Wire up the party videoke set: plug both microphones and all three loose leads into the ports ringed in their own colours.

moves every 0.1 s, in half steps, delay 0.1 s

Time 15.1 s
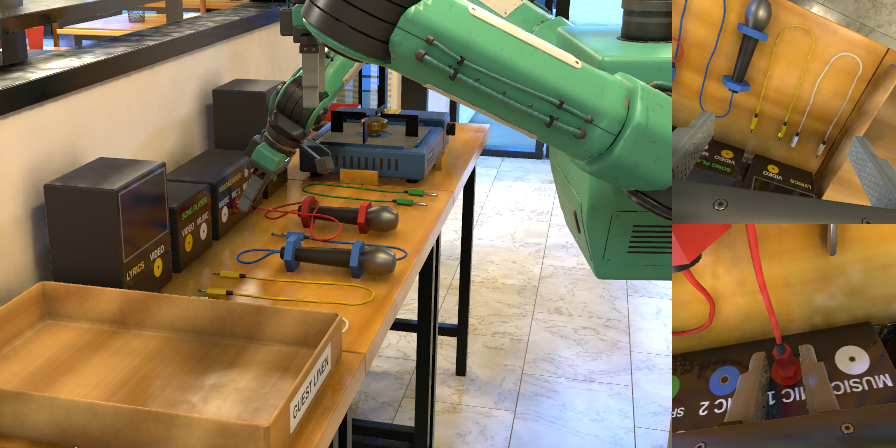C518 R462622657452587512475500403026e546522701 L495560580501600499495500400110e510518490

R508484497500500500503
R518470491
R540456473
R559456456
R572476440500502500500
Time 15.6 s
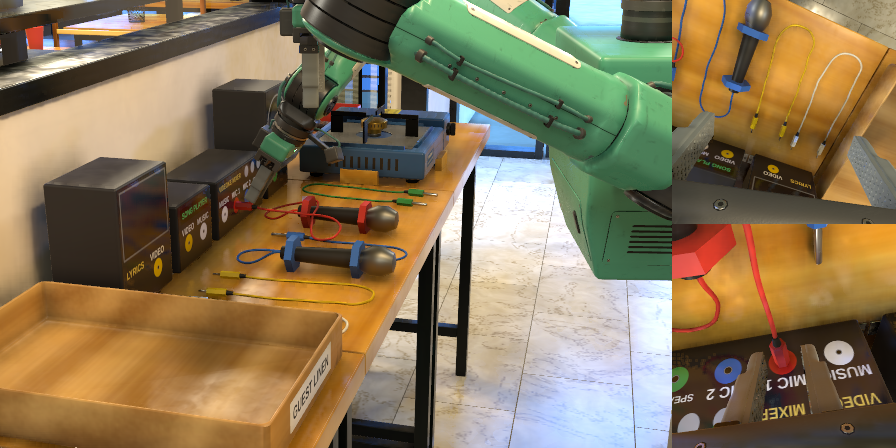C518 R467616653452587512475500403029e549518701 L495560580501600499495499400110e510518490

R576502432
R568530438500502500500
R554546452
R532544472
R513532487
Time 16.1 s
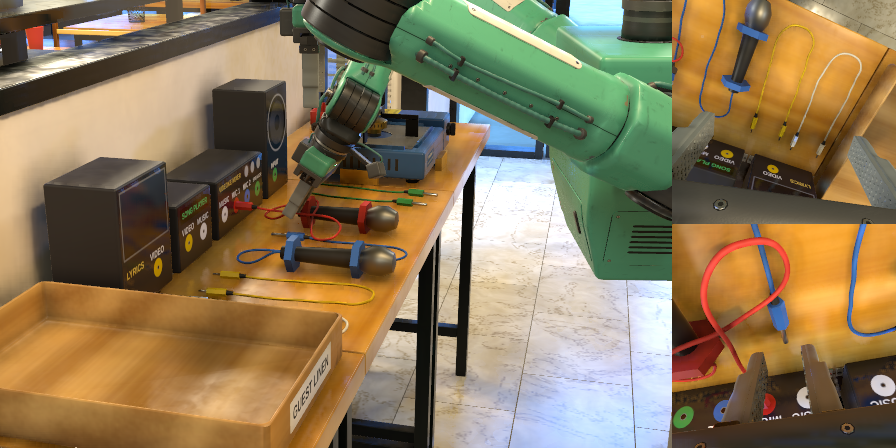C518 R484621639452587513474500404029e546517698 L495560580501600500495500400110e510518490

R503514498
hold
R502498499
R502498499
R502500499500500500495
R500512503
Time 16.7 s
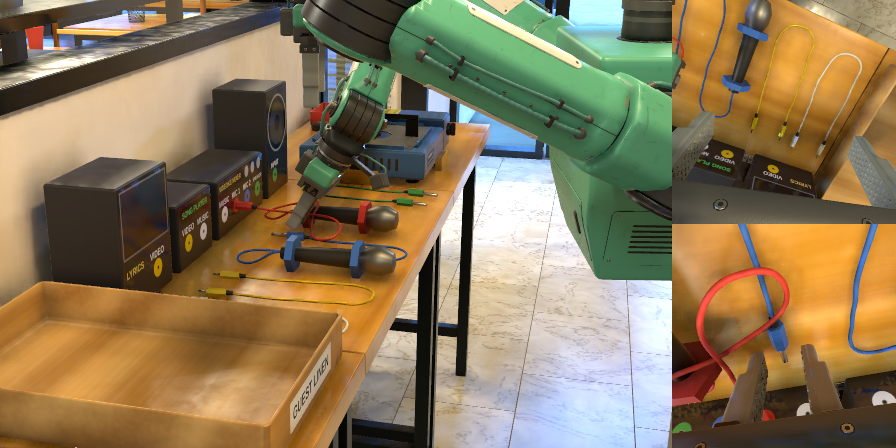C518 R485624638452587513474500404029e544519697 L495560580501600500495500400110e510518490

R499524506503500500500
R500528503
R502524499
R502516499
R503506500
